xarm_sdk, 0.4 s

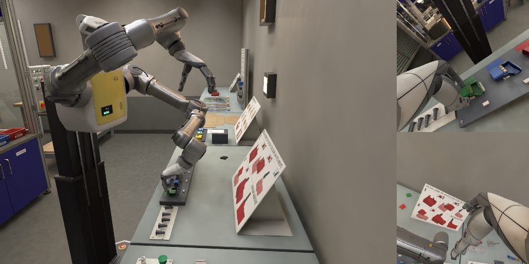R 541 -25 1334, 0 0 -100, 100 0 0, 104, tips 9 -10 133, 25 112 135, 7 113 135, -11 113 131. L 431 -60 890, 0 1 -100, 97 25 0, 13, tips 15 -30 134, 18 -69 135, 7 -48 68, -11 -47 60. Base. Camera 878 -979 1475, -31 90 -30, 95 32 -3
right.set_servo_cartesian([540.9, -25.3, 1334.3, -179.9, 0.0, 90.0])
right.set_gripper_position(850)
right.move_thumb(8.8, -10.0, 133.1)
right.move_index(24.9, 112.2, 134.9)
right.move_middle(6.5, 112.7, 135.3)
right.move_ring(-11.4, 113.1, 131.4)
left.set_servo_cartesian([430.8, -60.3, 890.1, 179.8, -0.5, 104.7])
left.set_gripper_position(106)
left.move_thumb(15.1, -29.6, 134.0)
left.move_index(18.0, -69.4, 135.4)
left.move_middle(7.5, -48.1, 67.8)
left.move_ring(-10.7, -47.0, 60.0)
base.move(0.0, 0.0, 0.0)

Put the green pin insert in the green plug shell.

right.set_servo_cartesian([541.0, -25.0, 1334.2, -179.9, 0.1, 90.0])
left.set_servo_cartesian([430.9, -60.0, 889.6, 179.8, -0.5, 104.7])
left.set_gripper_position(129)
left.move_thumb(15.0, -27.1, 134.0)
left.move_index(18.5, -72.5, 135.4)
left.move_middle(7.5, -48.2, 68.2)
left.move_ring(-10.7, -46.3, 60.2)
base.move(0.0, 0.1, 0.0)
